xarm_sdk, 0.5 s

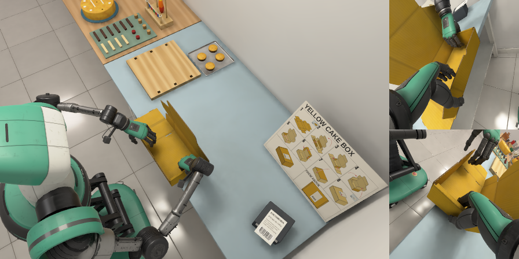R 500 -90 784, 4 -13 -99, -25 96 -14, 5, tips 18 40 124, 20 62 125, 4 59 125, -13 57 122, -27 58 109. L 383 125 825, 6 -6 -100, -78 63 -8, 62, tips 15 -8 124, 21 -85 125, 4 -86 125, -13 -86 122, -27 -84 111. Base. Camera 330 -482 1965, 22 43 -88, 88 -47 -1
right.set_servo_cartesian([499.6, -90.0, 784.0, -172.0, 0.1, -165.2])
right.set_gripper_position(48)
right.move_thumb(17.5, 40.0, 123.7)
right.move_index(20.3, 61.6, 124.8)
right.move_middle(3.7, 59.3, 124.9)
right.move_ring(-12.6, 57.2, 121.5)
right.move_little(-27.2, 57.9, 108.8)
left.set_servo_cartesian([383.1, 124.5, 825.0, -175.2, -0.2, -128.9])
left.set_gripper_position(550)
left.move_thumb(15.4, -8.2, 124.5)
left.move_index(21.1, -85.0, 125.3)
left.move_middle(3.9, -85.6, 125.3)
left.move_ring(-12.8, -86.2, 121.7)
left.move_little(-26.7, -84.0, 110.6)
base.move(0.0, 0.0, 0.0)

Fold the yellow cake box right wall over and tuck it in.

right.set_servo_cartesian([499.6, -90.1, 783.8, -172.0, 0.1, -165.3])
right.set_gripper_position(1)
right.move_thumb(16.6, 46.9, 121.3)
right.move_index(20.2, 57.9, 123.7)
right.move_middle(4.6, 56.0, 123.8)
right.move_ring(-12.6, 57.5, 121.4)
right.move_little(-27.2, 58.0, 108.8)
left.set_servo_cartesian([380.7, 124.5, 825.8, -175.1, -0.2, -128.9])
left.move_thumb(15.5, -7.9, 124.5)
left.move_index(21.1, -84.4, 125.3)
left.move_middle(3.9, -85.5, 125.3)
left.move_ring(-12.8, -86.3, 121.7)
left.move_little(-27.7, -87.7, 109.4)
base.move(0.0, -0.1, 0.0)
